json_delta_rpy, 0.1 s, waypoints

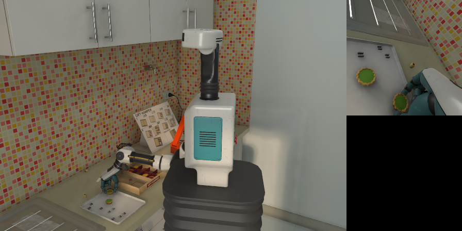R 534 -287 21, 0 0 -100, 92 40 0, 19, tips 15 22 124, 15 69 126, 6 44 69, -10 40 62, -21 40 55. Base. Camera -94 1020 860, 20 -94 -29, -98 -20 -2

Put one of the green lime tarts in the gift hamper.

{"arm": {"position": {"x": 0.0, "y": 0.0, "z": 0.7}, "rotation": {"roll": 0.0, "pitch": 0.5, "yaw": 0.5}, "grip": 0.05, "thumb": {"thumb_x": 0.2, "thumb_y": 5.6, "thumb_z": -0.7}, "index": {"index_x": 0.2, "index_y": -5.9, "index_z": -0.9}, "middle": {"middle_x": 0.0, "middle_y": 0.0, "middle_z": -1.1}, "ring": {"ring_x": 0.0, "ring_y": 0.7, "ring_z": -0.5}, "little": {"little_x": 0.5, "little_y": 0.2, "little_z": -0.4}}, "base": {"forward": 0.0, "left": -0.3, "turn_left": 0.0}}
